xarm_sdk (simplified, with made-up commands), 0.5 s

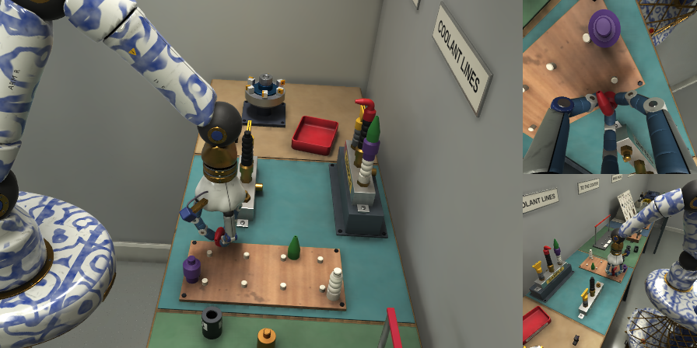R 416 149 47, 0 0 -100, -56 83 0, 18, tips 0 -17 145, 14 8 144, -15 9 145. Base. Camera 573 -573 760, -9 79 -61, 99 15 4
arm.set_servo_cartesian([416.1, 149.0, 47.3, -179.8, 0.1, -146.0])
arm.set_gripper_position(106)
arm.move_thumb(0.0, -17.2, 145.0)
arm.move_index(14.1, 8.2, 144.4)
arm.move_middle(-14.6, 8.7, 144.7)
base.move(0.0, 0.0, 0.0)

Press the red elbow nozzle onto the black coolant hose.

arm.set_servo_cartesian([422.7, 219.6, 139.7, -179.8, 0.4, -174.5])
arm.set_gripper_position(17)
arm.move_thumb(0.0, -1.1, 136.9)
arm.move_index(-5.8, -3.5, 131.6)
arm.move_middle(5.8, -3.7, 131.3)
base.move(-0.1, -0.1, 0.0)
